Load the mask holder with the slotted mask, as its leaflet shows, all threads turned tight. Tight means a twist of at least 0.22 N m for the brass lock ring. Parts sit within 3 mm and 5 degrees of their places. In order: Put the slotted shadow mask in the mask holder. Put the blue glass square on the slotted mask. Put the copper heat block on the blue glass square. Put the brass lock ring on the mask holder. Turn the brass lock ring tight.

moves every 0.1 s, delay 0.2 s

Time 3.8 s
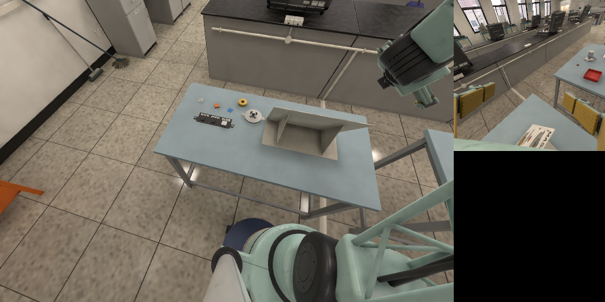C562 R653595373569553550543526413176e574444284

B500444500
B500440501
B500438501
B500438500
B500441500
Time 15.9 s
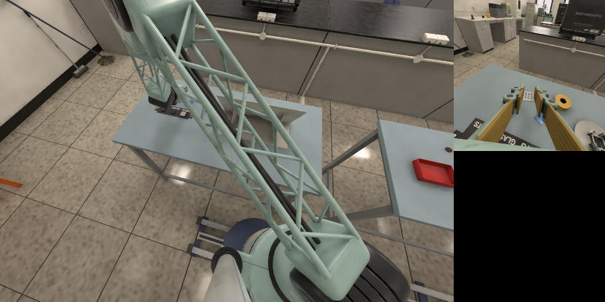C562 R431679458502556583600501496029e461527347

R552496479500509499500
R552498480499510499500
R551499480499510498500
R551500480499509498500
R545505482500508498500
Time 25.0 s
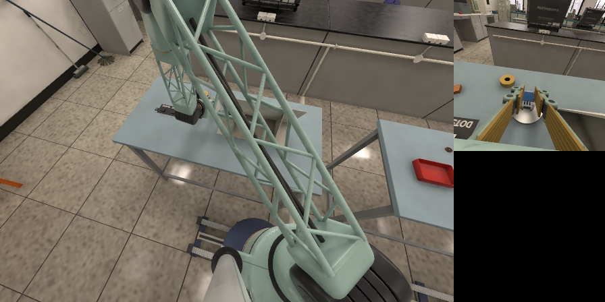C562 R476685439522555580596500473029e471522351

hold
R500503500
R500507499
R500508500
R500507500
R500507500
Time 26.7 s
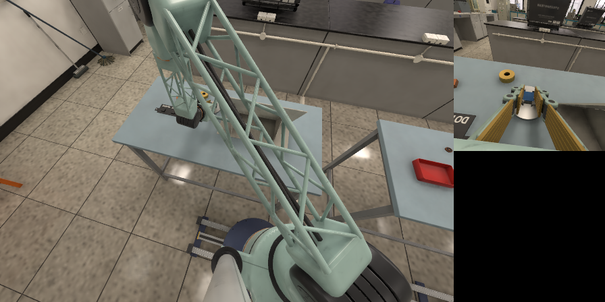C562 R476691439523555580596500473029e469528353

R500499500
R500498500
R499492500
R497484501
R486481505500496500500
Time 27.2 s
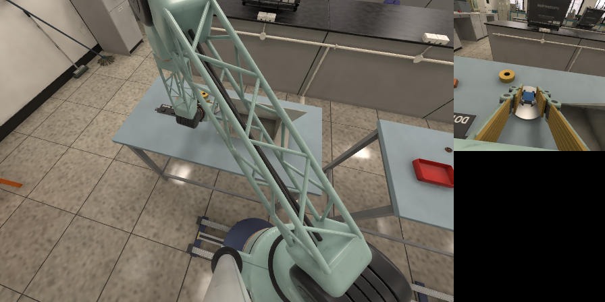C562 R476690439523555580596500473039e469528353

R468485512500492500500
R454490518500489500500
R448495520500487500500
R448499520500486501500
R447501520500485501500
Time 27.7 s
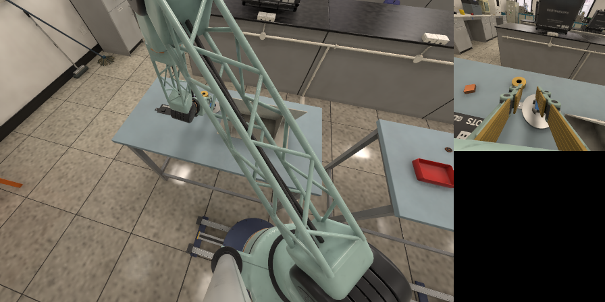C562 R463683444515555582598499483039e469522349

R447502519501485501500
R448504519501485502500
R450507519500485502500
R455508518500486501500
R464509514501489501500
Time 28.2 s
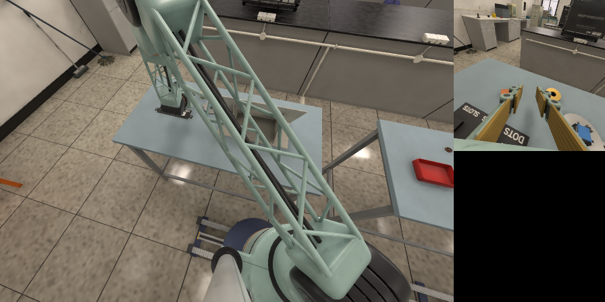C562 R435683454496555584600499506039e465527349

R476509509501492502500
R487509505500494502500
R495508502
R498507500
R499504500
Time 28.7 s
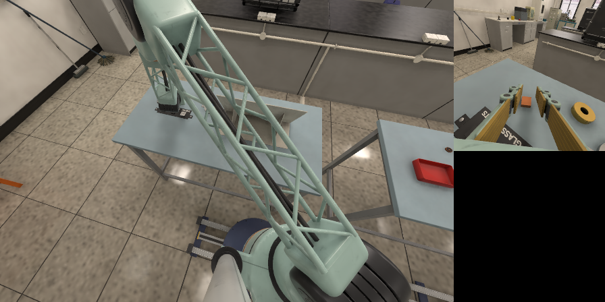C562 R418688461483555582598499521039e463534352

hold
hold
R501503500
R500506501500499500500
R500509501
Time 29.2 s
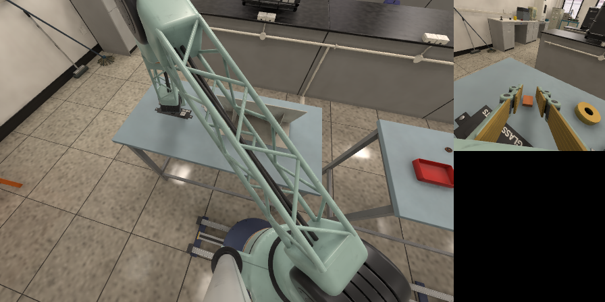C562 R418690461481555582597499522039e463536353

R500510500
R500510500
R500509500
R500507500
R500504500
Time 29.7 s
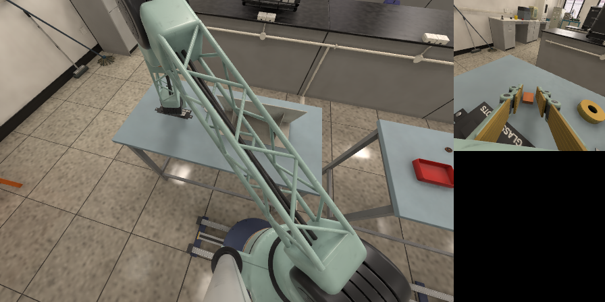C562 R418694461481555582597499523039e462540354

hold
hold
hold
R500500500500500501483
hold
hold
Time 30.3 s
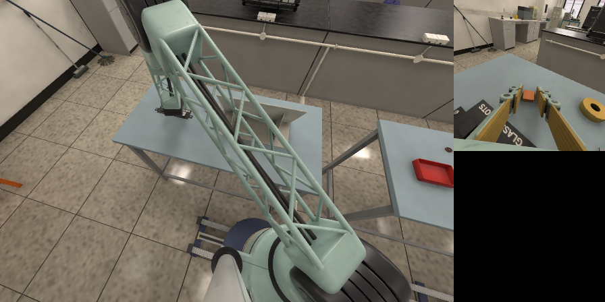C562 R418696461481555582597499523039e462542355

hold
hold
hold
R500499500500500499492
R500498500
R503490499
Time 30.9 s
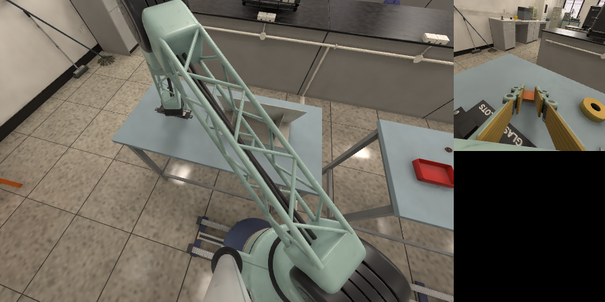C562 R418696461480554582597500523029e462542355

R509477497500502500500
R521471492500505500500
R536474486499510500500
R546481483500513500500
R551486481500514499500
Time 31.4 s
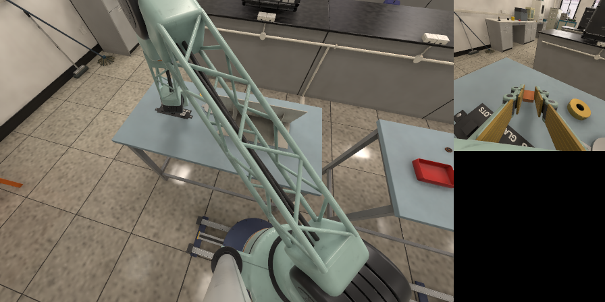C562 R424687458484554582598500519029e464534353

R552490481500515499500
R553494481500515498500
R553496481500516498500
R553498481500516498500
R549501482500515498500
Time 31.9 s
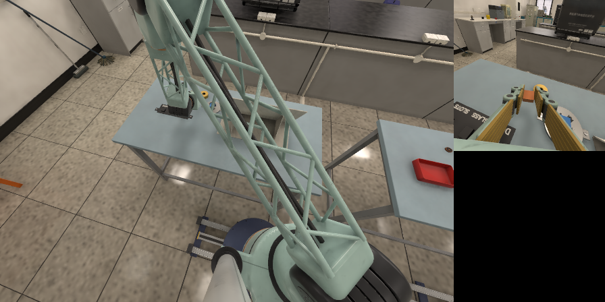C562 R452681448502555584600501496029e469522350

R543504485500513499500
R532506489501511499500
R521508492500507499500
R511508495500505498500
R505508498
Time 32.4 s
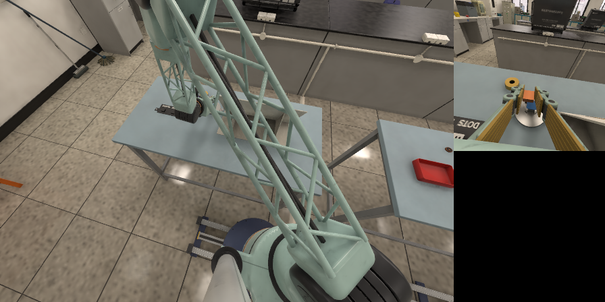C562 R473682440519554582597501476029e472520350

R501507499
hold
R500501500
hold
hold
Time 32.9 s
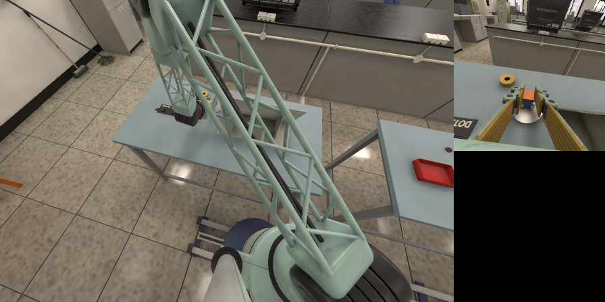C562 R476685439523554581596500473029e470524351

R500503500
R500506500
R500508500
R500507500
R500506500
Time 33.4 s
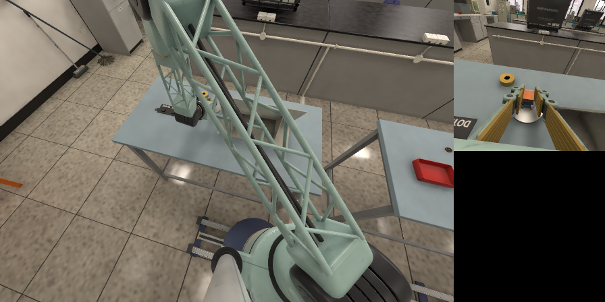C562 R476687439523554581596500473029e470525352

R501506500
hold
hold
R500501500
hold
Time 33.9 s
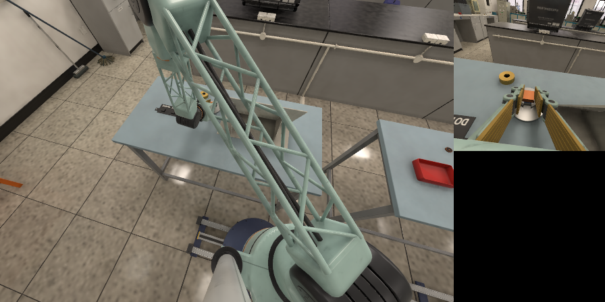C562 R476689439523554581596500473029e469528353

R500500500
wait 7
R500500500500500500540
hold
hold
hold
hold
hold
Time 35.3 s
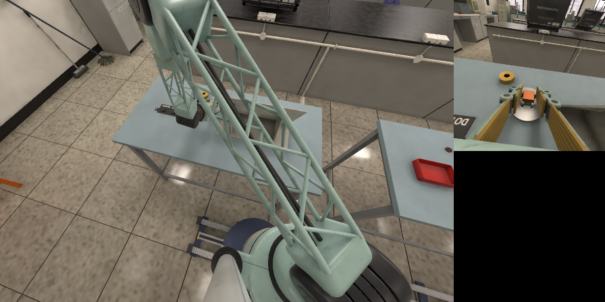C562 R476689439523554581596500473047e469528353

hold
R500499500
R499498500
R499493502500501499500
R498485504500502497500
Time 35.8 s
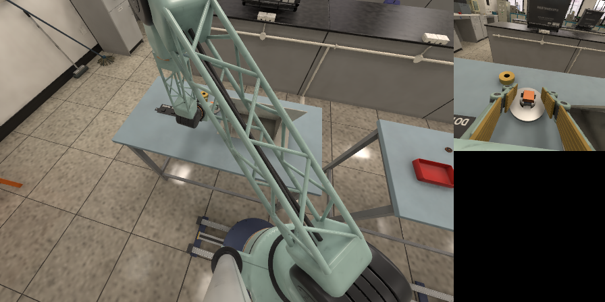C562 R476689439523554581596500473069e469527353

R497483508499506494500
R494487513497511490500
R492493517495514488500
R491496516493514491500
R492497516490515495500
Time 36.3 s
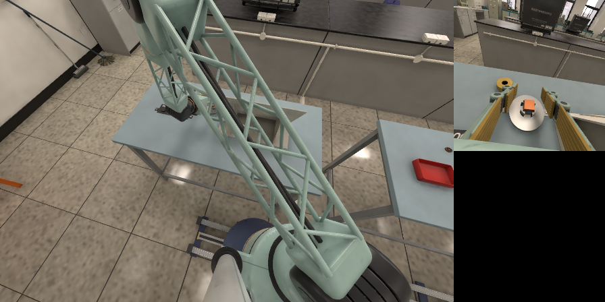C562 R474683444537553576592488463069e467525349

R491498516488514499500
R491499516486513504500
R492500516485511507500
R493501517484509511500
R492501516483507514500
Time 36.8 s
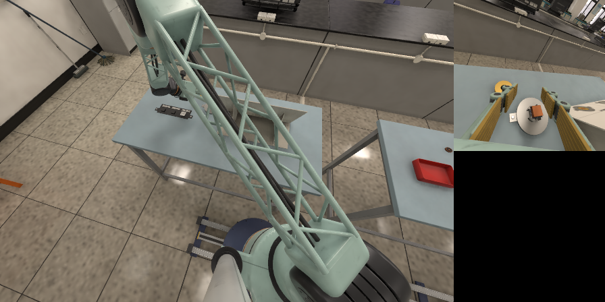C562 R469681453556566550579474445069e464532352

R492501517483505517500
R492503517483503520500
R493504517484501522500
R493504517485499525500
R493506516487498526500
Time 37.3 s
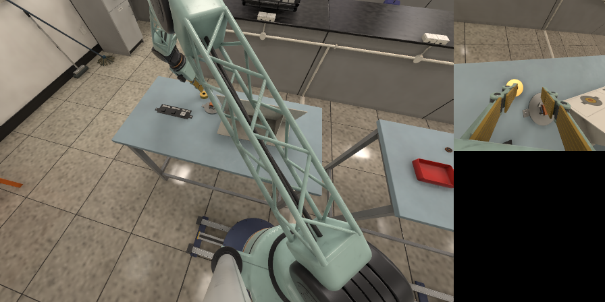C562 R464682461540590519579477443069e476536362

R494508515490498524500
R495510512493498521500
R498509507496499514500
R501508503498500507500
R501505500
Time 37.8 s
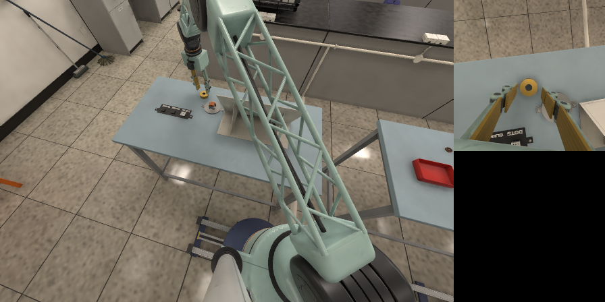C562 R460686468504600501586497449069e494541373

R502503500
hold
hold
hold
hold
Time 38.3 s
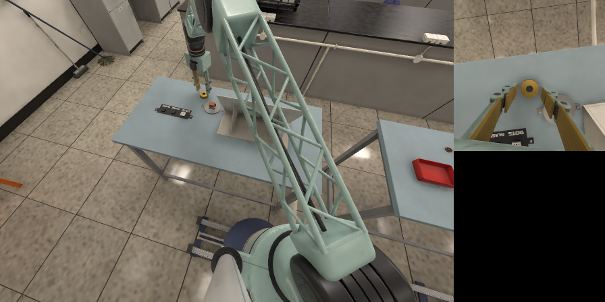C562 R460688469500600500586500449069e497542375

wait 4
R501504500
R501508500
R500512500
R500513500
R500514500
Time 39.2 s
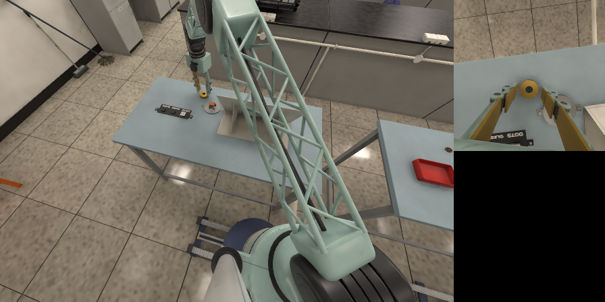C562 R461690469500600500586500449069e497543375

R500513500
R500509500
R500504500
R500502500
R500501500500499501500
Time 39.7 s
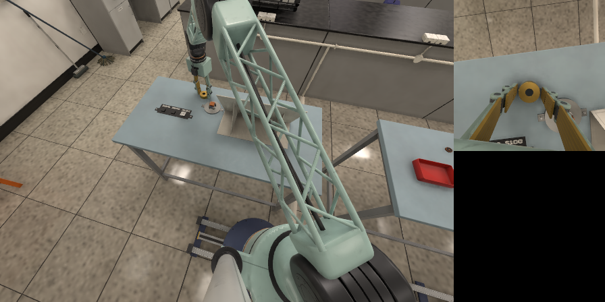C562 R461696469500600500586500449069e497548376

hold
R500499500500500500500
hold
hold
R500500500500500500480
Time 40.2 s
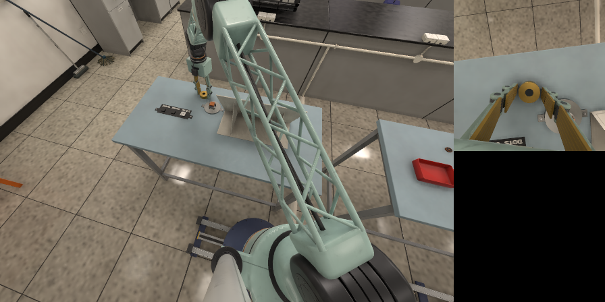C562 R461696469500600500586500449069e497548377

hold
hold
hold
hold
hold
hold
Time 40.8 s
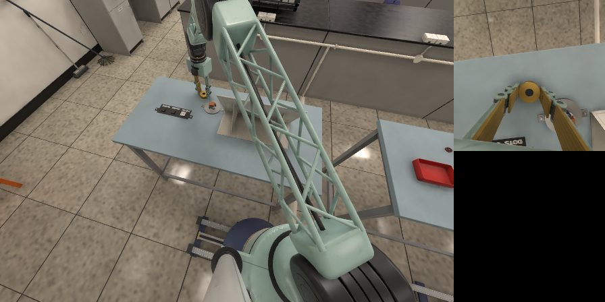C562 R460696469500600500586500449057e497548377

R500499500
R501495500
R502484498500499500500
R503473494500497500500
R508467484500492500500
R514470475499486500500
R518476470499484500500
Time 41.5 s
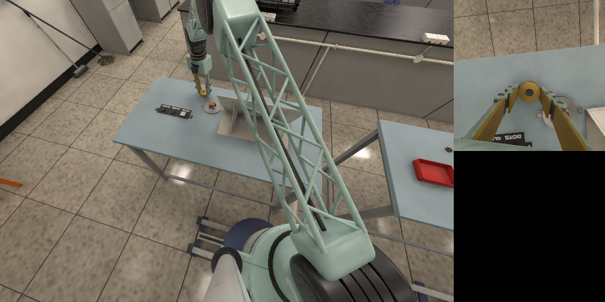C562 R461690468500600501587501451057e498542375

R518483469498483499500
R518489468497483499500
R518492469497484499500
R517497473498485499500
R514502477498487499500
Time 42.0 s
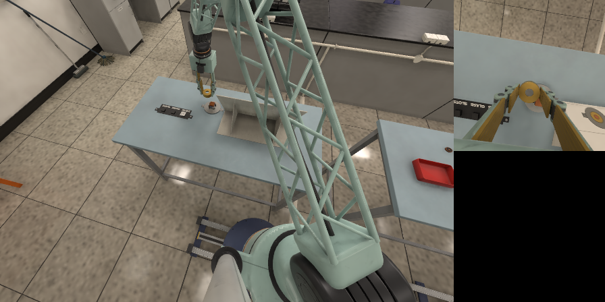C562 R470679452499600502598501479057e503519366

R509506484498492499500
R505508491499496499500
R502508496499498499500
R500506499
R499504500
